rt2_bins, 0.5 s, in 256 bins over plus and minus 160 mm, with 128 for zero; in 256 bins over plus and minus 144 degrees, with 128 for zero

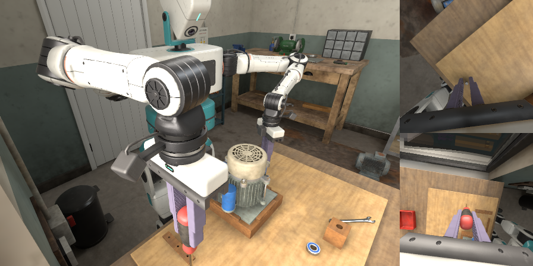R 583 -299 260, 0 0 -100, -98 -18 0, 29. L 320 240 31, 0 0 -100, 94 -34 0, 18. Base. Camera 808 -420 597, -73 49 -49, 57 82 -2

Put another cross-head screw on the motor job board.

0 128 128 128 128 128 128 254 128 128 173 128 128 139 220 128 128 128
